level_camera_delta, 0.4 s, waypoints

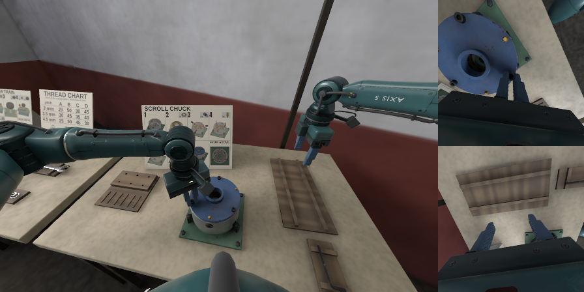R 283 322 386, 0 100 1, -6 1 -100, 71. L -82 396 258, 1 100 -1, -87 0 -49, 11. Base. Camera 523, 0 60 80, 100 0 0

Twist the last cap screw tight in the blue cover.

R500501501500500500500 L498500504502604500489 B500500500
